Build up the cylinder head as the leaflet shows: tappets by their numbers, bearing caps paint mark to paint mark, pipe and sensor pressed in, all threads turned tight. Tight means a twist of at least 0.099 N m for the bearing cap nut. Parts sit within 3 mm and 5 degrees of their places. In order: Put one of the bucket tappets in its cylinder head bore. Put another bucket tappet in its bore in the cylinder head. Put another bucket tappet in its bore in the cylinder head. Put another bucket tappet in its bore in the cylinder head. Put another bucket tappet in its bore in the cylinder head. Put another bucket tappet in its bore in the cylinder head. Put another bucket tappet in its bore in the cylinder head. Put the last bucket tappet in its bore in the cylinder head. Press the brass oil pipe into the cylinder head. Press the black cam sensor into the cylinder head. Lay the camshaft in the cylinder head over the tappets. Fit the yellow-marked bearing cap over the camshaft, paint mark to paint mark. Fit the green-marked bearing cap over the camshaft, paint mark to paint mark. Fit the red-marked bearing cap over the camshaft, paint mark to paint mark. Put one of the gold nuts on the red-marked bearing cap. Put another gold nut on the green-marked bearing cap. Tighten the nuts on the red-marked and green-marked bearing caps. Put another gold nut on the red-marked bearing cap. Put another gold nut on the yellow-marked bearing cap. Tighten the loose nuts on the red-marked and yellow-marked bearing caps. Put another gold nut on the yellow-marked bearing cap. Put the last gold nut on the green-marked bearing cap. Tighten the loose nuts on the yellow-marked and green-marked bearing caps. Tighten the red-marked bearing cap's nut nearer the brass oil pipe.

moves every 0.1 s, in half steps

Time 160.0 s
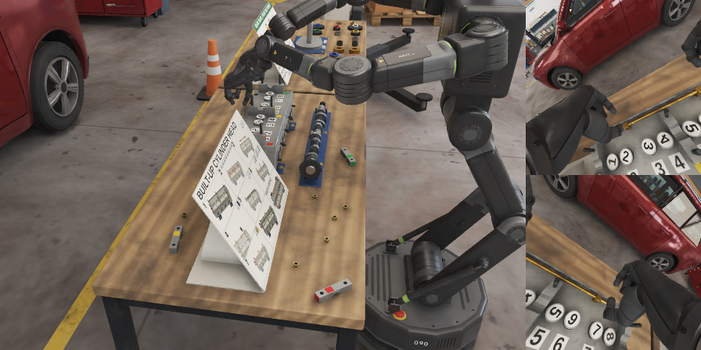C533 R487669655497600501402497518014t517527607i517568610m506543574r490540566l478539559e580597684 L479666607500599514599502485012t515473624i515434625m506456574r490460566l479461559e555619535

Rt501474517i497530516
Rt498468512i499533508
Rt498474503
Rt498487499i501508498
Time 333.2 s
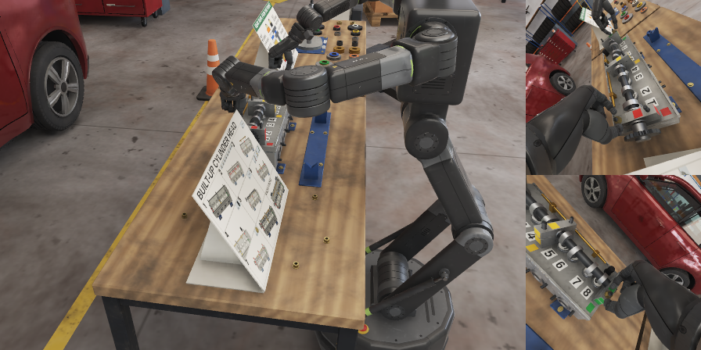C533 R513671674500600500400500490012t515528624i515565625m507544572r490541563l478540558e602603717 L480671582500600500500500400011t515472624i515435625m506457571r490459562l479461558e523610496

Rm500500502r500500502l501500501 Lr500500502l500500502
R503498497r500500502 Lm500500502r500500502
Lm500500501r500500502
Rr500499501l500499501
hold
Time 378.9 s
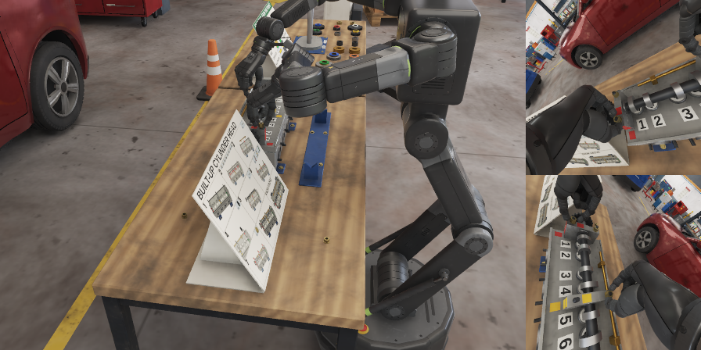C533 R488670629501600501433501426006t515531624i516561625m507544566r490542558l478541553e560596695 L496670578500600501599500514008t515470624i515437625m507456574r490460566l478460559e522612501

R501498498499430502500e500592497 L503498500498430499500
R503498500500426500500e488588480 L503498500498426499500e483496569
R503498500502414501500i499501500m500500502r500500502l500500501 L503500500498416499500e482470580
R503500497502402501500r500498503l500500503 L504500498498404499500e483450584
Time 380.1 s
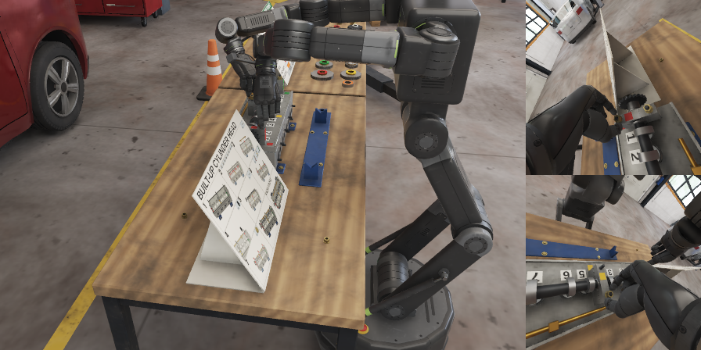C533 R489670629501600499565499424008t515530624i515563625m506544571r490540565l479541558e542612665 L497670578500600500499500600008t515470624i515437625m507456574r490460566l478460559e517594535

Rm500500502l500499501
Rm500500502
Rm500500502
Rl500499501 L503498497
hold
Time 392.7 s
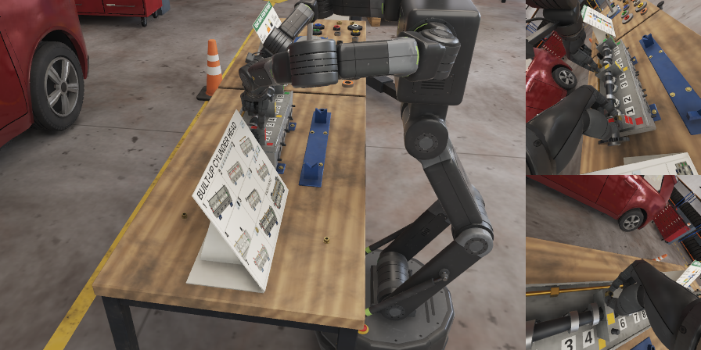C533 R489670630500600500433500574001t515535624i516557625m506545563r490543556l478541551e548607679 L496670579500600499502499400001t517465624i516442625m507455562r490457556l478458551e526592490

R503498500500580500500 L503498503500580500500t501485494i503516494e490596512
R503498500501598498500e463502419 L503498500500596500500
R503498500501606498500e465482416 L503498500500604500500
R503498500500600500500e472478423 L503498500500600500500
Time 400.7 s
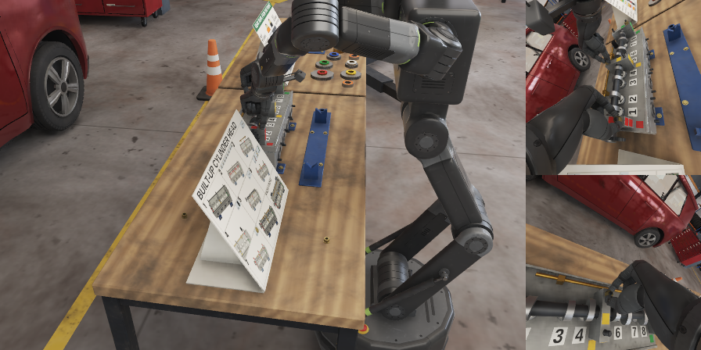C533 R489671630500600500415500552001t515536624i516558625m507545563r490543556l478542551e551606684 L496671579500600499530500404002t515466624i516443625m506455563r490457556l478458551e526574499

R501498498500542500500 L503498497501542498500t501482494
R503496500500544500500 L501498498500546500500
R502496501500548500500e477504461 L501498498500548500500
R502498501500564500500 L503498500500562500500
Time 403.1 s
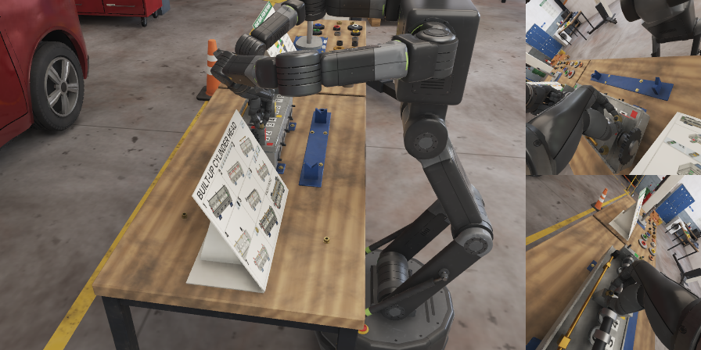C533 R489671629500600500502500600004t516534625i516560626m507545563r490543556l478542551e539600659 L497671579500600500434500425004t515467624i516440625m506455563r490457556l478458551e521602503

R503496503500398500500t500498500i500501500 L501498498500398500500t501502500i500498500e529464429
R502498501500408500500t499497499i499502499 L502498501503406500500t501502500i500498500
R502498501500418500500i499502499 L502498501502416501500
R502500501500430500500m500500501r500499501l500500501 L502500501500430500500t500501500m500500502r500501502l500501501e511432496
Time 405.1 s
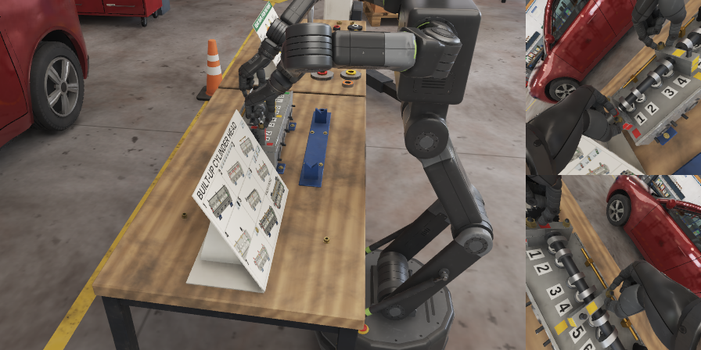C533 R489671629501600501408501462009t515530624i515563625m506544575r490540566l478539559e558587691 L496670579500600500595500469007t515469625i515437626m507457574r490460566l478461559e523587499

R498496499499446502500 L503500497497446500500
R500496497502450501500e506534515 L504500498498450499500e485502550
R501496498500450500500e510568523 L504498501500450500500
R504500501500442500500 L503498500500442500500
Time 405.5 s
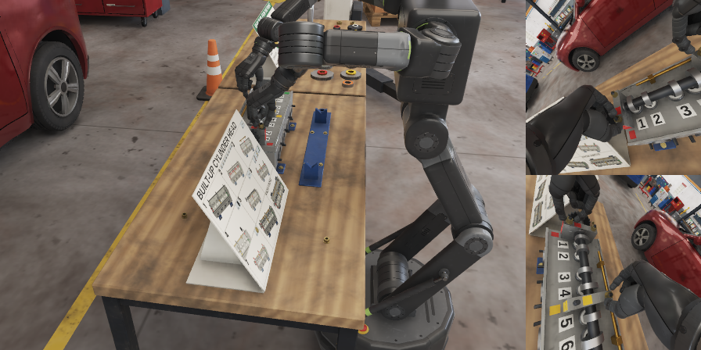C533 R488670629500600501426501433009t515530624i515563625m506544575r490540566l478539559e559592693 L496670578500600500600500503007t515469625i515437626m507457574r490460566l478461559e520588508

R503498500500434500500e501600506 L503500500498434499500
R501496498499428502500e496602492 L503498500498430499500
R503502500500418500500 L501498498500420500500
R503498497500406500500 L501500498499408502500
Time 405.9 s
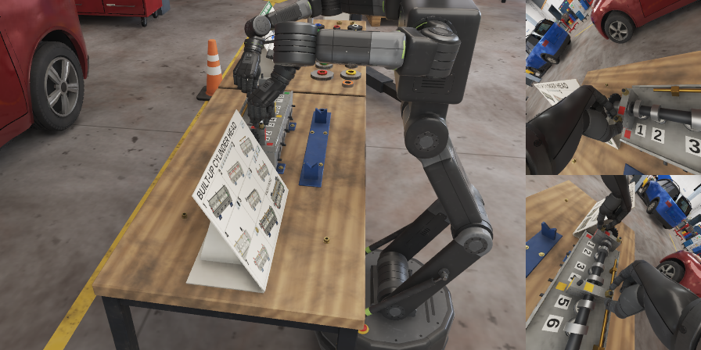C533 R488671630500600500474500403009t515530624i515563625m506544575r490540566l478539559e558610691 L497670578500600500582500558007t515469625i515437626m507457574r490460566l478461559e518592520

R502498494500398500500 L504502498498400499500e495534560
R503498497502396501500 L504498498500398500500
R503496497502408501500 L504496498500408500500e500516544
R504494495502426501500 L504498498500426500500e502494542
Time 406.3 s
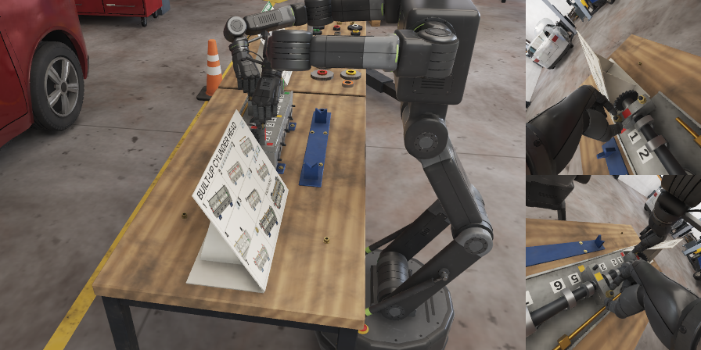C533 R489671629500600499544499410009t515530624i515563625m506544575r490540566l478539559e546613674 L497671578501600500523500597007t515469625i515437626m507457574r490460566l478461559e517598531

R503496497502454501500 L501496498499458502500
L501496498500484500500
R503498500503496500500
hold
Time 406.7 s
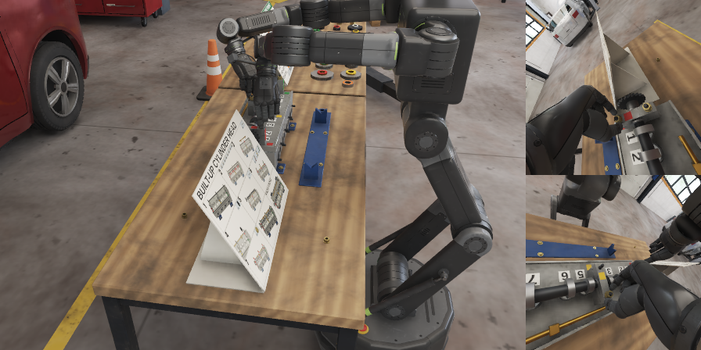C533 R489671629500600499562499421009t515530624i515563625m506544575r490540566l478539559e543612667 L497670578501600500503500600007t515469625i515437626m507457574r490460566l478461559e517597534

hold
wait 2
L500500497
hold
hold
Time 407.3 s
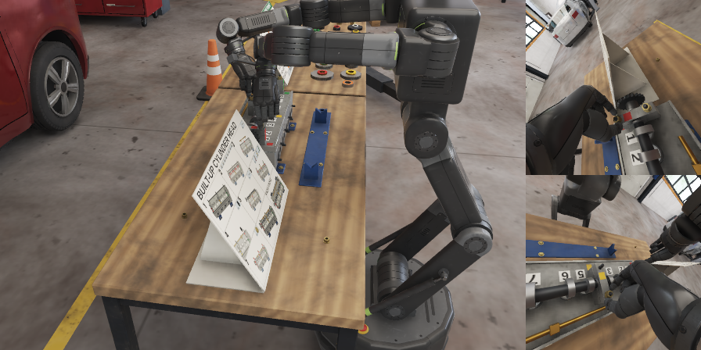C533 R489670629500600500562500421009t515530624i515563625m506544575r490540566l478539559e543612667 L497671578501600500503500600007t515469625i515437626m507457574r490460566l478461559e517597534

hold
R503498500500492500500t500503500i500496500 L503498500500492500500t500495500i501505500e501490511
R503498500500486500500 L507500503498484499500i501506500e506468525
R504498498500482500500t500503500i500496500 L507500503498482499500t500495500i501506500e518418558
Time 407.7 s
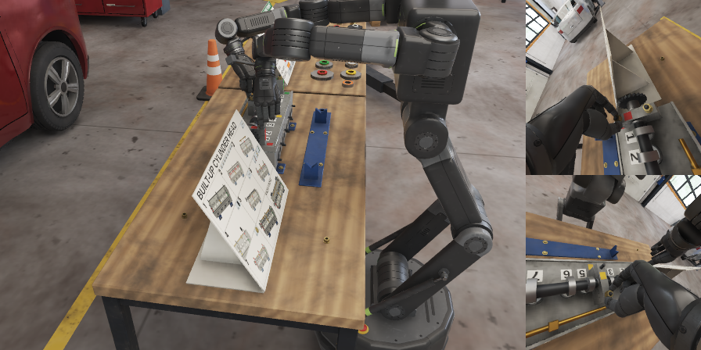C533 R489671629500600500567499426005t515532624i516560625m506544575r490540566l478539559e542612665 L498671579501600499496501600003t516466625i516441626m507457574r490460566l478461559e517594536

R503498500500486500500t500503500i501495500 L501496498502484501500t500499499i500502499e523408557
Rt500500501 L495492496t500493498i501509497m500500499r500500499
R503496500502502501500t500499500i500499499 L500496497500500500500t501486495i502514494m500500497r500500497l501500497
R501498498502506501500t501506498i501493497m500500498r500500499l500500499 L500498497500504500500t502482494i503518493e497510495
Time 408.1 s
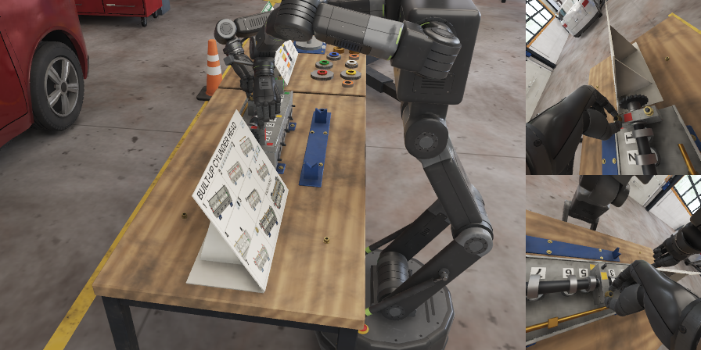C533 R489671629500600500570500428004t515532625i516559626m506544575r490540566l478539559e541612663 L497671578500600500491500600001t515466624i516442625m507456573r490459565l479461559e520582543

R501498498500530500500t501513496i502487495m500500497r500500497l500500497 L500498497500528500500m500500497r500500497e494512482
R501498498500570500500t502516495i503483494m500500497l501500497e533502578 L500498497500570500500i503516494m500500497r500500497l501499498e492510462
R502498501500598500500t501515495m500500497r500500497 L501496498500598500500m500500497l501499498e490512443
R502496501499608502500m500500497r500500497l501501498 L501496498502608501500m500500497r500500497l500500498e489518427
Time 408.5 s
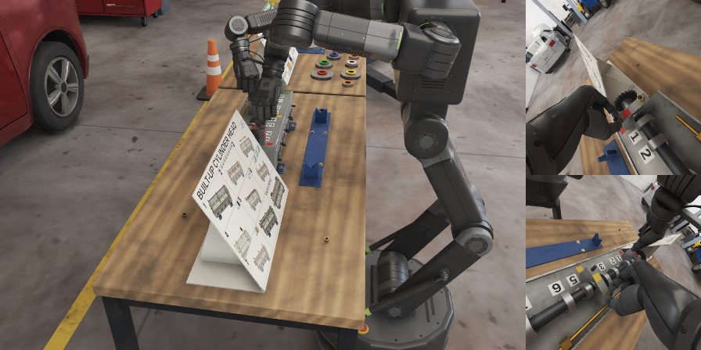C533 R489671629500600501523501403001t514535624i516557625m506544571r490540562l479540556e548612677 L497671578501600500544500590001t515465624i516443625m507456569r490460561l479460555e519584536

R502496501499606502500m500500497l501501498 L498498499502604501500m500500497l500500498e493514425
R500496500499600502500t503514495m500500497r500500497l500500498 L498498499500600503500m500500497r500499497l500500498
R500496500499592502500m500500497r500501497l500500498e540462553 L498496499500592503500
R502496501499580502500 L500496500500578500500m500500497r500499498l500499498
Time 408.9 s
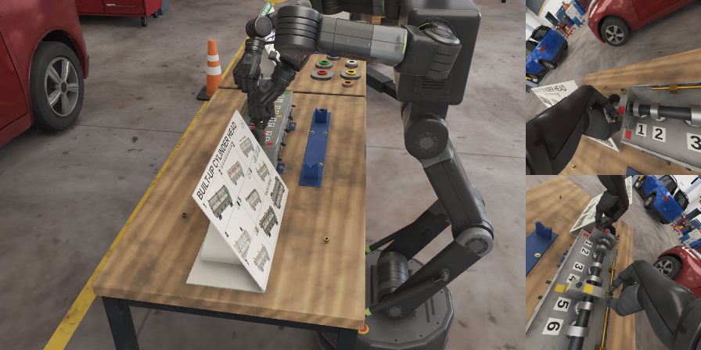C533 R488671629500600501455501411001t514535624i517557625m506544567r490540559l479540553e559608693 L497671578500600499592500540001t515465624i517443625m507456565r490459558l479460553e519584521

R503498500499570502500m500500497r500501498l500501498 L500496500500568500500
R503498500499564502500 L500498500502564501500m500499498r499499498e510484449
R503498500500562500500e508480506 L500496500502562501500
R503498500498564499500m500501498r500501499l500501499 L500496500500562500500
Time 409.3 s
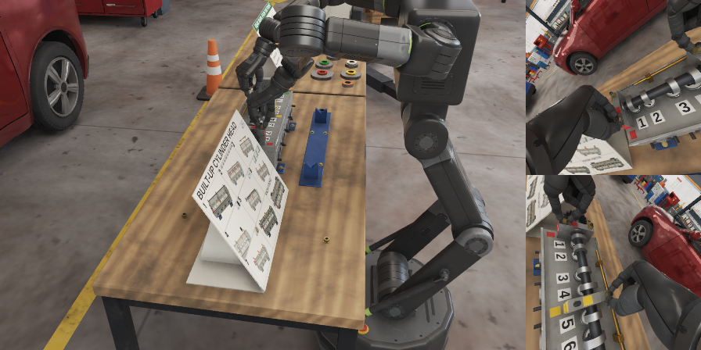C533 R488671629500600500419500442001t514535623i517557625m507545565r490541557l478541552e561600696 L496671578500600499600500492001t515465624i517443625m507455563r490458556l478459551e521581510

R503498500500564500500 L502498501500562500500e513518433
R503498500500570500500 L500496500503568500500
R503498500500582500500t504514495r500501499 L500498500503580500500e521494442
R503496500500584500500 L503498500500584500500
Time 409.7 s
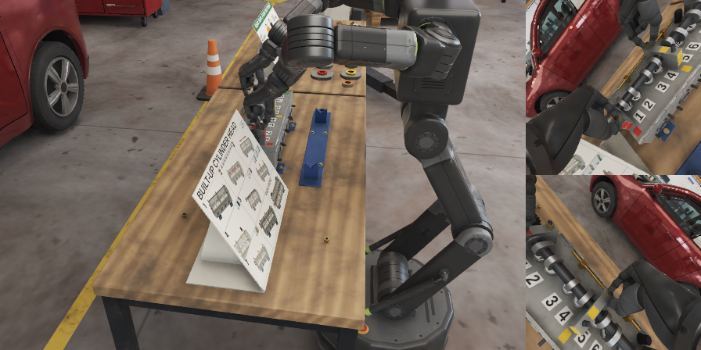C533 R488671630500600500400500493002t514535623i517557625m507546563r490542556l478542551e560601694 L496671578500600500581500442001t515465624i517443625m507455563r490458556l478459551e524583497

R503496500500562500500 L502496501500562500500
R503498500500536500500 L502498501500534500500
R503496500501524498500 L503496500502522501500
R503496500501520498500 L503496500500520500500
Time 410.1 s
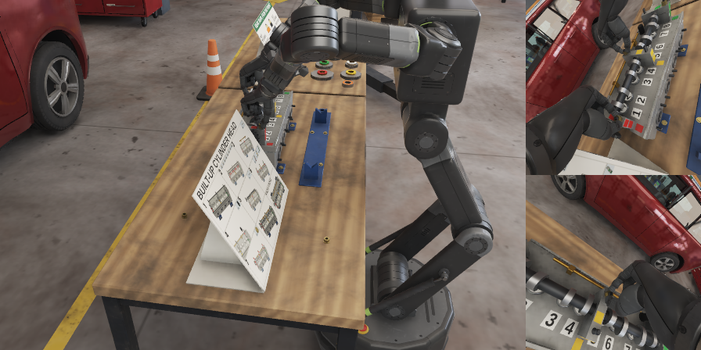C533 R488671630500600500402500520002t515535624i517557625m507546563r490542556l478542551e556603690 L496671578499600500562500422001t516465624i517443625m507455563r490458556l478459551e526578496

R504498498500520500500 L502498501501520498500e501470521
R504496498500522500500 L504498501500520500500
R503496500500520500500 L504496501500520500500
R503498500501520498500 L504498501500522500500e501466537
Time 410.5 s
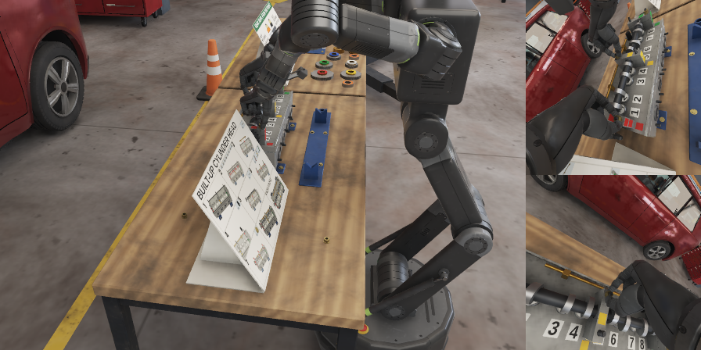C533 R488671630500600500406500535002t515534623i517557625m507546563r490542556l478542551e554604688 L496671578500600500550500413001t515465624i517443625m507455563r490458556l478459551e527572500

R503496500500520500500 L503498500500520500500t503483494r500499500l500499500e500478528
R504496498500522500500 L503496500500520500500e499498507
R504498498500526500500 L502496501500524500500
R504498498501530498500t504514495 L503498503500530500500
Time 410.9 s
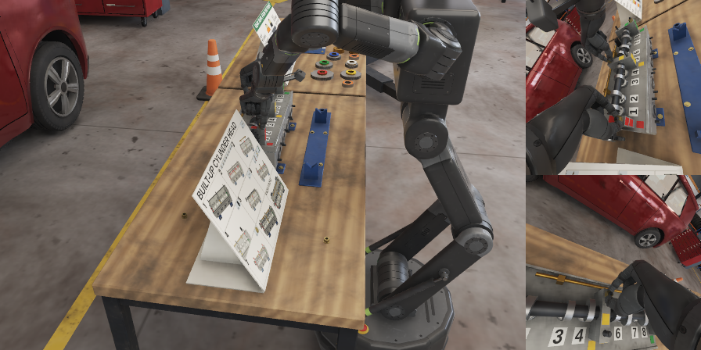C533 R489671630500600499414500551002t515535623i517557625m507546563r490542556l478542551e551605684 L496671579500600500534500406001t517466625i517443625m507455563r490457556l478458551e527572501

R503496497501534498500 L504498501500536500500e497598433
R503498497500534500500 L503496500500536500500
R503498500500534500500 L503496500500536500500e499580469
R503496500500536500500 L504498501500536500500
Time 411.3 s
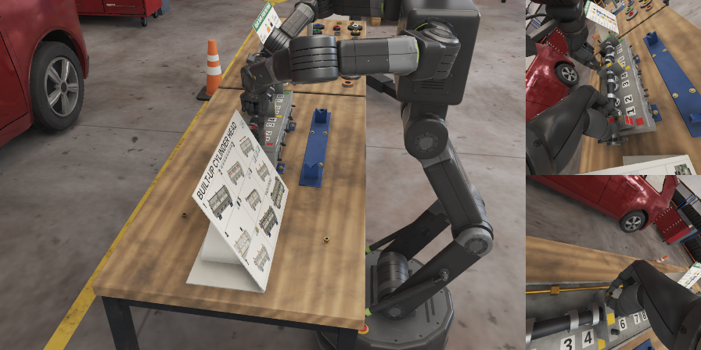C533 R489671630500600500430500571002t515534623i516557625m507546563r490542556l478542551e548607679 L496671579500600499508500400001t517466624i517443625m507455563r490457556l478458551e526590491

R503498500500552500500e491506480 L504498501500552500500e497580495
R503498500500576500500 L504498498500578500500
R503498497501594498500e463498419 L504498498501596498500
R503498497501604498500e467486417 L504498501500604500500
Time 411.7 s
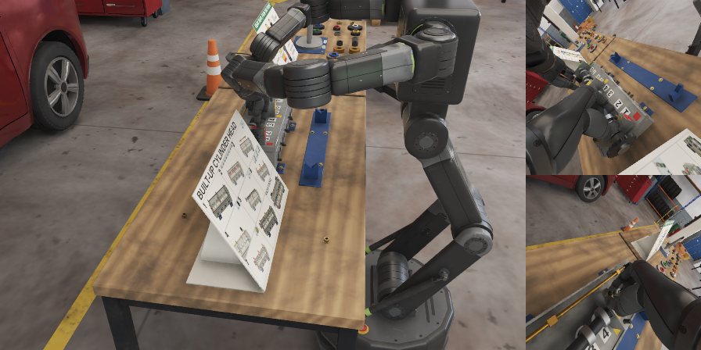C533 R489671630500600500481500598002t516534623i516557625m507546563r490542556l478542551e542608667 L496671579500600500452500412001t517465624i516442626m507455563r490457556l478458551e524604495

R504498498500598500500e472484423 L506498499500600500500
R503498500500584500500e482488439 L506498499500584500500
R503496500500558500500 L504496498500558500500
R503496500500530500500e495500478 L504496498499530502500
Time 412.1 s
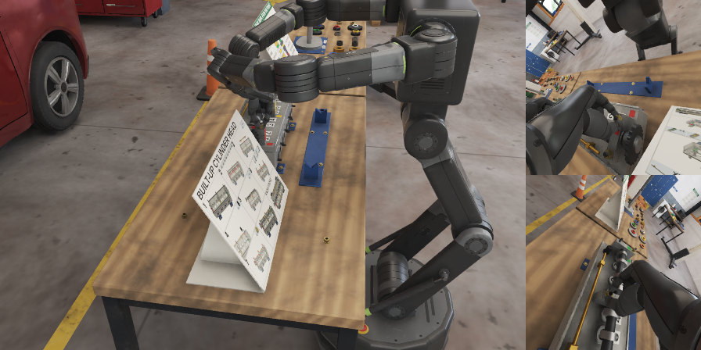C533 R489671629500600500531500595002t516534623i516557625m507546563r490542556l478542551e538606655 L496671579500600501415501447001t517465624i516442626m507455563r490457556l478458551e519607509

hold
hold
R501498498500496500500t503512497i502488495 L504498498498498499500t501487496i502514495
R501498498500488500500t501504499i500495498 L503498500498488499500t501495498i501505498
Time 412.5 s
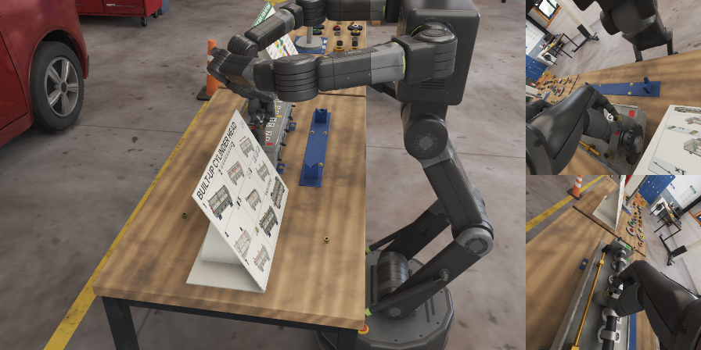C533 R489671629500600500533499594002t516534624i517557625m507546563r490542556l478542551e538606654 L497671579501600500414501450001t516465624i516442626m507455563r490457556l478458551e519607510

R500496500499454502500t500499500i500501500 L501498498499452502500t501500500i500499500
R502496501500416500500t500498500e512470546 L501498498499416502500t501501500e522488422
R502498501500400500500t500498500i500501500 L503496497500398500500t501501500i500498500
R503498500500398500500t500498500i500501500 L501496498502394501500t501502500i500498500e529474423
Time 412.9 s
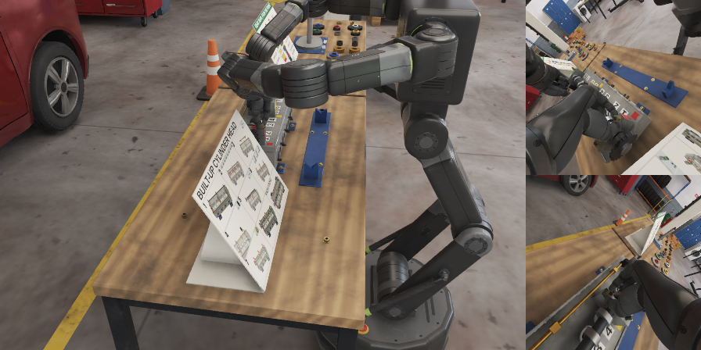C533 R489671629500600500483500599006t516532624i516560626m507546563r490542556l478542551e540601663 L497671578500600499448499414005t516467625i516439626m507455563r490457556l478458551e522605498

R502500501500408500500 L500498500502406501500t500503500i499498500
R502498501500420500500i500499499e515488533 L499496502502418501500t500502500e517448463
R502500501500428500500t500501500 L502500501502426501500
R503496503497438500500 L502496501502438501500t499500500m500502503r500501502l501502502e506436499
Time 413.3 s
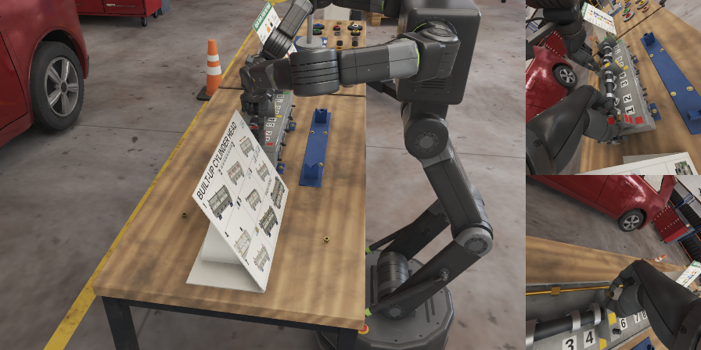C533 R489671629500600501425500566007t516531624i516560625m507545563r490542556l478542551e546596675 L496671578500600499515499401008t517469624i515437626m507455563r490457556l478458551e527595489

R503496503497448500500e524486540 L504496501502446501500m500501507r500502506l500501503
R502498501499452502500 L504496501500450500500m500501507r500501504l500501504e501468508
R502498501499452502500 L504498501501450498500t499500500m500500503l500501503e503508490
R503496500500444500500 L503498500501442498500m499500502r500500502l501502504e504552480
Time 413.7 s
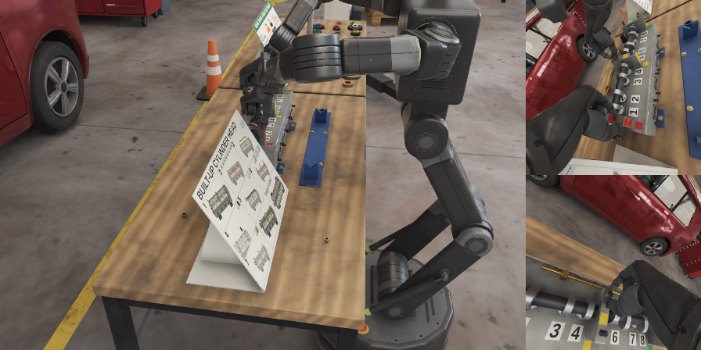C533 R489671629500600500406500533006t516532624i516561625m507545563r490542556l478542551e551594683 L497671578500600500550499413007t515469625i515437626m507457570r490459561l478460556e527589489

R501498498500434500500 L501498498500432500500m499500502l501501504e500568487
R501498498500428500500 L498498499499426502500r500500502l501501503
R502496501499424502500e531488535 L500496500500424503500m500500502r500500502
R502498504497424500500e521472519 L502496501500424503500i500500499m500500502r500500502l500500501
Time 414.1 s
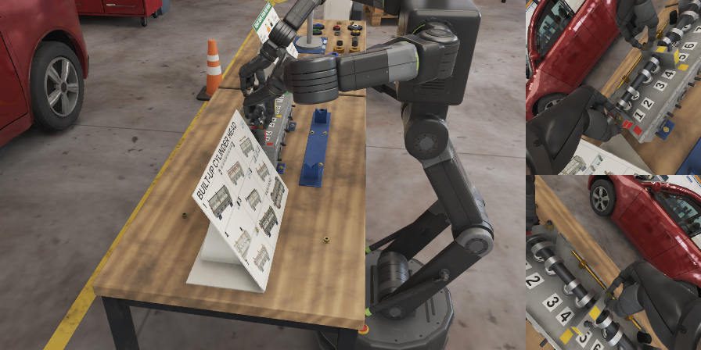C533 R489671629500600500402500479006t516532624i516560625m507545563r490542556l478542551e557592691 L496671578500600500588500452007t515469625i515437626m506457572r490459564l479461559e526600489

R500498503498428499500 L500498503500426500500m500500502r500500502
R502498501500438500500 L502500501498436499500m500499502
R500496500499446502500 L503500500498444499500r500501501
R500496500499450502500e506534512 L504498498499448502500
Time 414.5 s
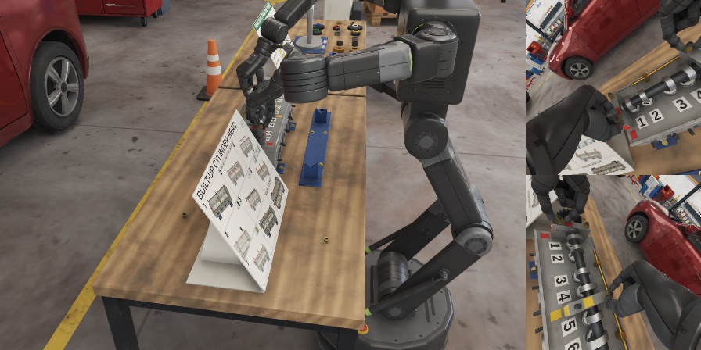C533 R488671629500600500421500439006t516532624i516560625m507545563r490542556l478542551e559588692 L496671578500600500600500496008t515469625i516437625m506456574r490460566l478461560e522603498

R501498498500448500500e506566515 L503498500499448502500
R503498500502440501500e506588512 L503500500498442499500e484510554
R503498500500434500500t499502499e500596500 L503500500498436499500
R500496500499430502500t500501499e487578482 L500496500500430500500
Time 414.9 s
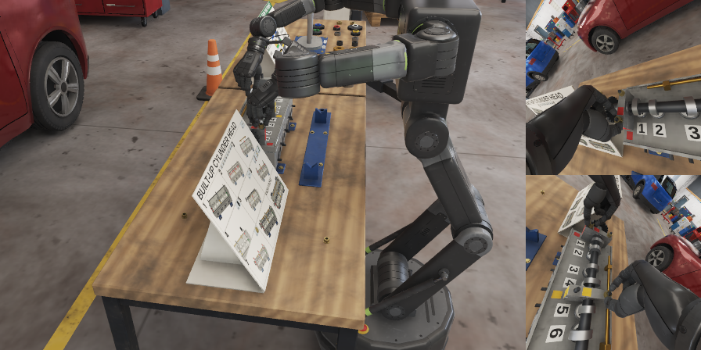C533 R488670629500600500454500411005t516533623i516560625m507545563r490542556l478542551e560604695 L496670578500600500592500539008t515470625i516437625m506456574r490460566l478461560e519605509

R504506498500418500500i500502500m500500502r500499502l500499501 L504504498498420499500e488502572
R503500497502406501500t500499500 L504500498498408499500e488468585
R503494497502398501500t500499501l500500501 L504496498500400500500e492442586
R504496495500396500500m500498504r500499503l500500503 L503496497500398500500e499458574
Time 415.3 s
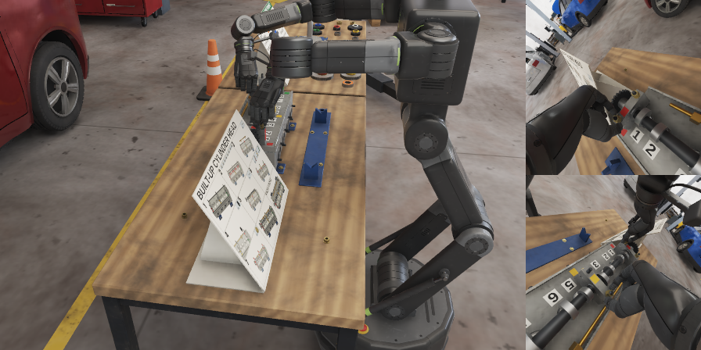C533 R489671629500600500522500402007t516532624i516562625m507545565r490541558l478541552e552613684 L497671578500600500546500589008t515470625i516437625m506456574r490460566l478461560e517601525

R504496495500408500500m500499504r500498503 L501494498500408500500e501478560
R503498497503428500500i499501500m500501504r500498503l500500503 L501498498500428500500e503484541
R503498497503458500500m500500502r500500502 L501496498500458500500
R503498497503484500500t499499500m500500502r500500502l500500502
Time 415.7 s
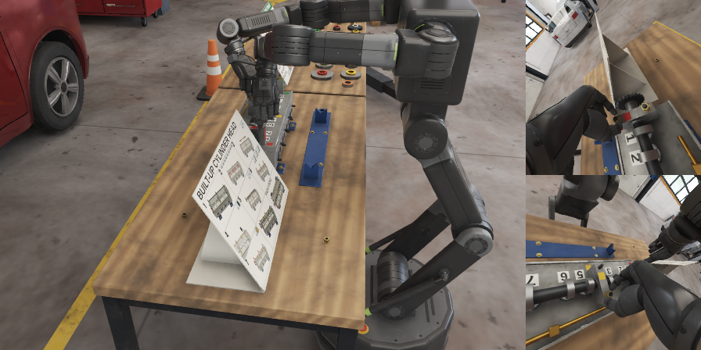C533 R489671629501600499561498421008t516531624i515563625m507544570r490540562l478541556e543612668 L497671578500600500503500600008t515470625i516437625m506456574r490460566l478461560e517597534

Rm500500502r500501504l501498503
Rm500500502
R502498501502498501500t500501500m499499504r500500503l501498503 L501498498500500500500t500497500
R502498501502490501500t500504500i500497500 L501500498500492500500t500494500i500503501e501494508
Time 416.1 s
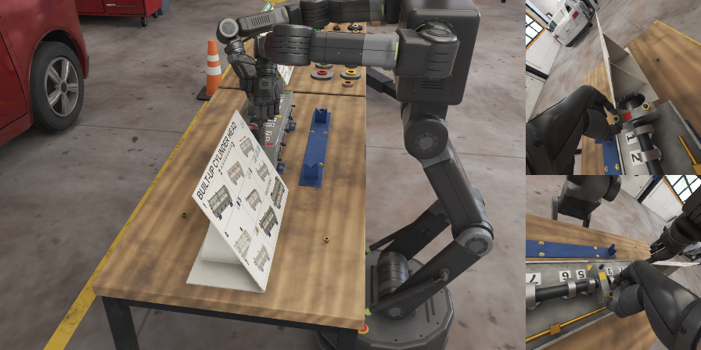C533 R489671629500600500563499422007t515531624i515563625m506544573r490540566l479539559e543612667 L497671578501600500502500600006t515468625i516437625m506456574r490460566l478461560e517597534

R501498498502482501500l500500501 L506502502500484500500e506460531
R503496497500480500500t500504500i500496500 L504498501500480500500t500499500i500505500e517416555
Rt500499500i500496500 L500494497t500501500i501507500
Ri500496500 Lt500493498i501506498m500500499
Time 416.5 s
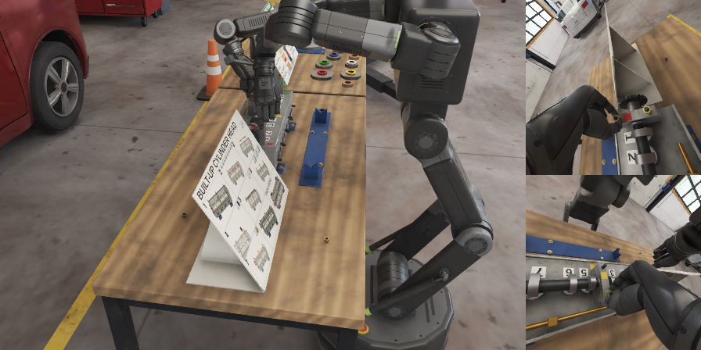C533 R489671629500600500571499429004t515533624i516559625m506543574r490540566l479539560e541612663 L497671578500600499492501600003t515467625i516441627m506456574r490460566l478461560e519585541

R504498498502504501500i500498500 L503498497500502500500t501486496i502512495m500500497r500499498l501499498
R501498498502516501500t501507498i501495498m500500499r500500499l500500499 L501498498502516501500t501485496i502512495r500500497
R500498500500554500500t501514496i502489496m501500497r500500497l501500497 L500498497500552500500t501491497i501507497m500500497r500500497l501500497
R502498501500590500500t502518495i503485494e545504598 L500498497500588500500i501507498m500500497r500500497l501500497e494498459
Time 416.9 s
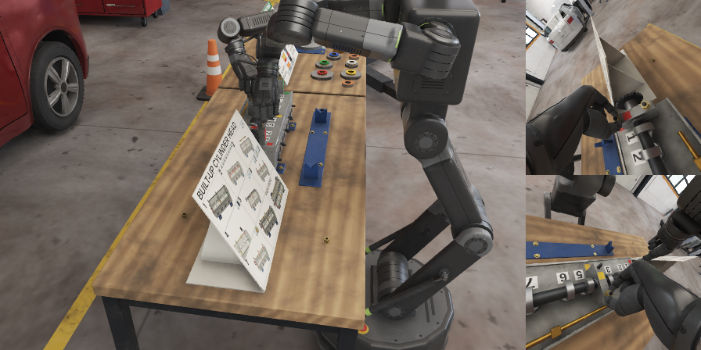C533 R488671629500600501557500418002t515534624i516558625m506544573r491540565l479539559e543612669 L497671578500600500510500600001t515466625i516442625m506456571r490460563l479460557e520584540

R503498503499604502500m500500497r500500497l501501497 L501498498500604500500t501490497m500500497r500500497e490514433
R503498500499608502500t502515495i502485494m500500497r500500497l501500497 L500498497500608500500t501488496i502509497m500500497r500500497l500500498e490524420
R501498498497604500500t504514495i502484493m500500497l500500498 L500498497502602501500t501487496i502512496m500500497r500500497l500500498
R501498498497596500500m500500497r500500497l500500498e548466562 L500496497502594501500t501484495i502514495m500500497l500500498
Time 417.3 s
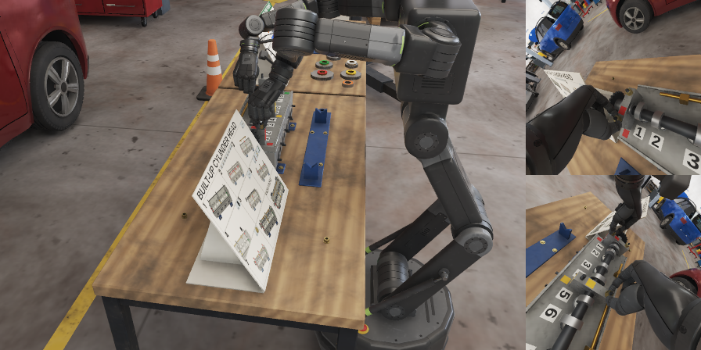C533 R488671629500600500476500403000t514535624i516557625m507544569r491540561l479539555e556611689 L497671578501600500581499558001t515465624i516442625m506456567r490460559l479460554e518586525

R501498498499586502500i502485494m500500497l500500498 L500496497500584503500t501483494i502515494m500500497r500499497l500499498
R503498500500572500500m500500497r499500497l500501498 L501498498500572503500t502482494i503516494m500500497l500499498
R503496500500564500500e510452513 L500498500500562500500m500500497
R503498500500562500500m500500497r500501498l500501498 L498496499501560498500m500499498r500499499l500499499e513484449
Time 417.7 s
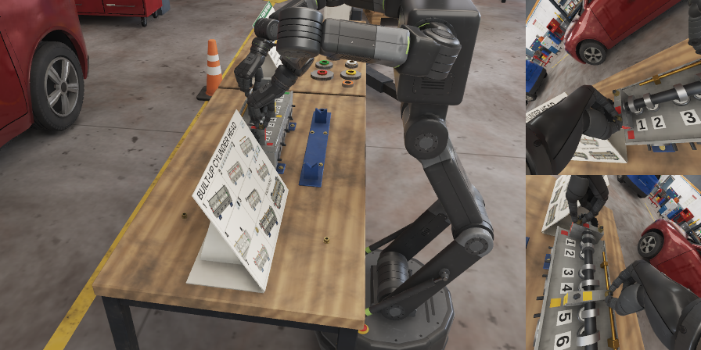C533 R488671629500600501430501429001t515535624i516558625m507544566r490540558l479540553e561601695 L496671578500600499600500509001t515465624i516443625m506455564r490459557l478459552e520583514

R504498498499562502500 L501496498502560501500t501483494i502514495l500499499
R504498498500562500500e503508503 L500498500502562501500t501482494i502515494r499498499e512502443
R504498498500562500500m500501498r499502499l500501499 L500498500500562500500e514516434
R503498500500574500500 L500496500500572500500
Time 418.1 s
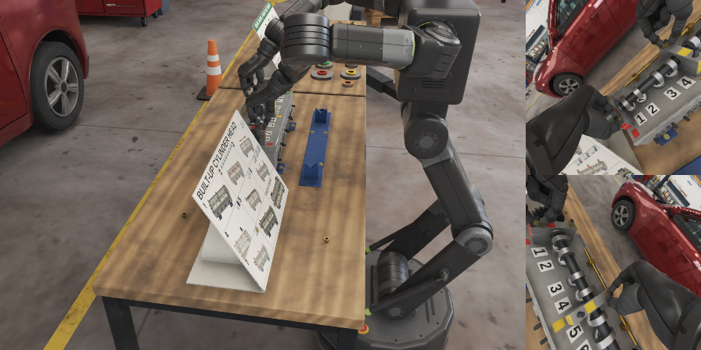C533 R489671630500600500405500467001t514535624i516558625m507545563r490541556l478541551e561599696 L496671578500600499593500463001t515465625i516443625m506455563r490457556l478458551e523583502

R501498498500586500500 L501498498501584498500t502481493e521486455
R501498498500576500500 L501498498503574500500
R501496498502550501500 L500496500503548500500
R501498498502530501500 L500496500500528500500
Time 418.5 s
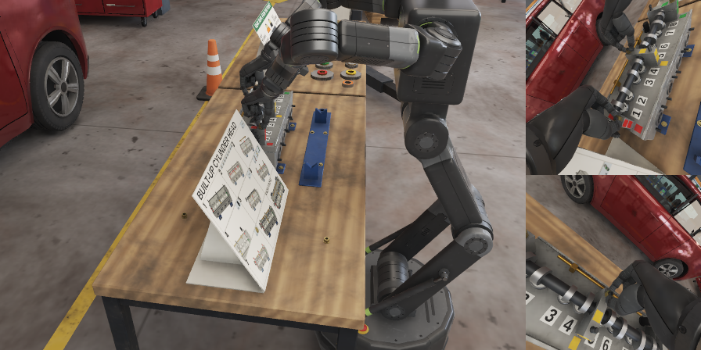C533 R489671630500600500401500513001t514535624i516558625m507545562r490542556l478542551e557602691 L496671578500600500566500425001t516465624i516442625m506455563r490457556l478458551e526580495

R503498500500522500500 L502498501500520500500t501484494i502514494
R503496500500522500500 L502498501500520500500t501482494i503516494
R501498498501522498500e485498483 L502498501500520500500t501485495i502513495e501472521
R501498498501520498500 L502496501500520500500t501486495i502511496
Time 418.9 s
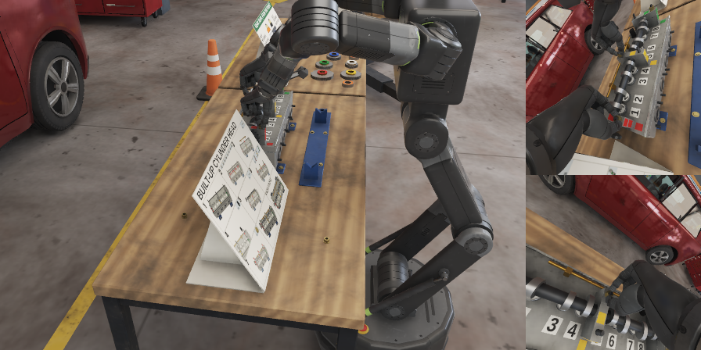C533 R489671630500600500404500527001t514535624i516558625m507545562r490542556l478542551e554603688 L496671578500600500556500417001t516465625i516442625m506455563r490457556l478458551e526575498

R503496500500520500500 L503498500500520500500t501484494i502513495
R503498500500520500500 L502498501500520500500t501486495i502512496e502468530
R501498498500520500500 L500496500500520500500t501485495i503513496e500486516
R501496498500522500500 L500496500500522500500t501486495i502512496e499512489
